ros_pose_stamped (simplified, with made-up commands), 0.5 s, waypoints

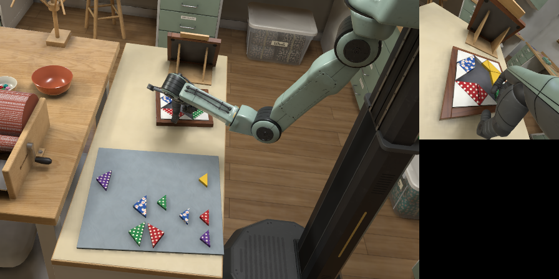R 532 -265 42, 0 0 -100, -42 -91 0, 28, tips 22 23 129, 22 89 131, 8 52 90, -13 49 79. Base. Camera 514 1056 1169, -6 -73 -68, -99 -4 13
pose: {position: {x: 0.5321, y: -0.2652, z: 0.0423}, orientation: {x: 0.976, y: -0.216, z: -0.001, w: 0.001}}
gripper: {position: 0.0282}
thumb: {thumb_x: 0.0221, thumb_y: 0.0232, thumb_z: 0.1291}
index: {index_x: 0.0219, index_y: 0.0886, index_z: 0.1307}
middle: {middle_x: 0.0080, middle_y: 0.0523, middle_z: 0.0896}
ring: {ring_x: -0.0130, ring_y: 0.0486, ring_z: 0.0793}
base: {forward: 0.0000, left: 0.0000, turn_left: 0.000}

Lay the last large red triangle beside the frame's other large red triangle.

pose: {position: {x: 0.5377, y: -0.1394, z: 0.0560}, orientation: {x: 0.998, y: 0.068, z: 0.000, w: -0.002}}
gripper: {position: 0.0279}
thumb: {thumb_x: 0.0221, thumb_y: 0.0229, thumb_z: 0.1291}
index: {index_x: 0.0217, index_y: 0.0887, index_z: 0.1306}
middle: {middle_x: 0.0080, middle_y: 0.0523, middle_z: 0.0897}
ring: {ring_x: -0.0130, ring_y: 0.0486, ring_z: 0.0794}
base: {forward: 0.0001, left: 0.0000, turn_left: 0.000}
